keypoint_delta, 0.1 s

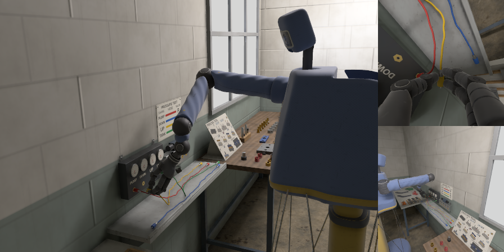R -205 690 1540, -59 81 1, 39 30 -87, 7, tips 0 -16 175, 15 11 177, -15 15 177. Base. Camera 841, -1 24 97, 100 4 0

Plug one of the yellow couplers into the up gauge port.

R513499530504500507491492515t500529484i500476488m500476489 B500500500
